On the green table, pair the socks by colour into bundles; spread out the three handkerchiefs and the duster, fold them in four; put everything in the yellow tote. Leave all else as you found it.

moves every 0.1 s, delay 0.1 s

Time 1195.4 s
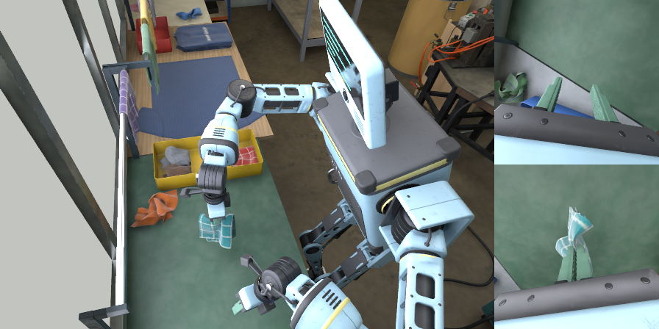C549 R481733393500600500480500598003e498668467 L503736326462593499582534545048e583681277

R500500505
R499500510
R499500515
R499500519500499500500
R499500522
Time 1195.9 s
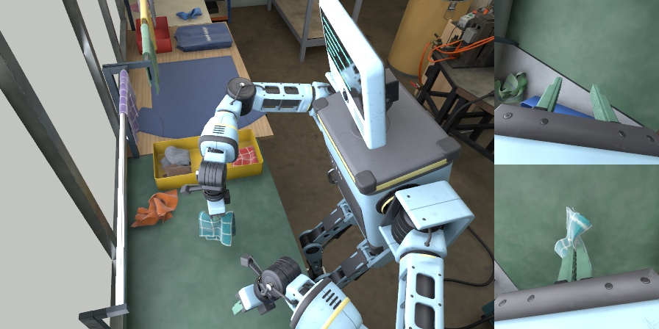C549 R481733396500600500480500598003e497668471 L503736326462593499582534545048e583681277

R498500524
R498501526501499500500
R498501526
R498501525500499500500e502496523
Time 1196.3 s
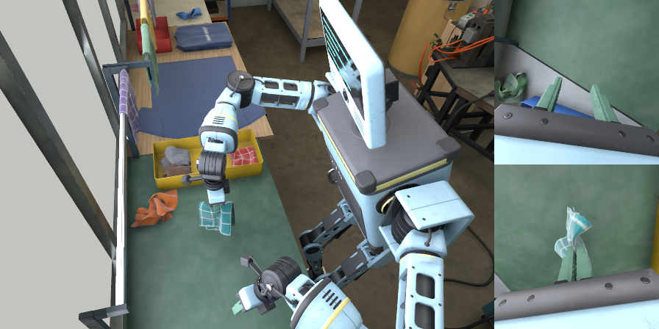C549 R480734407500600500478500598003e497668481 L503736326462593499582534545048e583681277

R498501525
R498501525
R497500525500499500500
R497501525
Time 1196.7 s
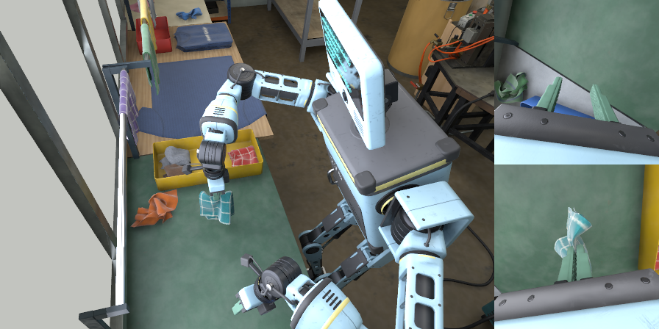C549 R479734416500600500477500597003e498667491 L503736326462593499582534545048e583681277

R497502525
R498502525
R498503524
R497505524499499500500e507499520
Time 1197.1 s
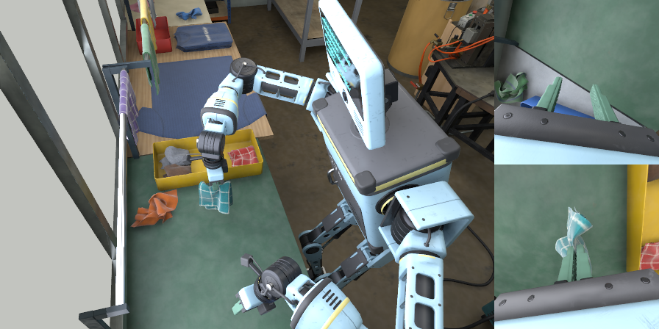C549 R478734427500600500477500597003e500668501 L503736326462593499582534545048e583681277

R497507524e508502522
R497508523499500500500e508505521
R497510524e508506520
R496510524499500500500e509505520
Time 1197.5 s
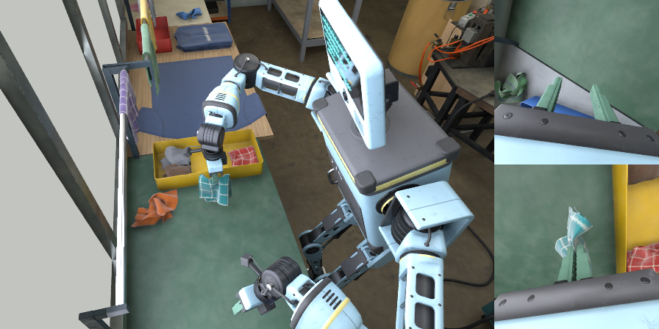C549 R476737439500600498476502597003e503669511 L503736326462593499582534545048e583681277

R497511523
R496510523499500500500
R496510524498500499500
R496509524
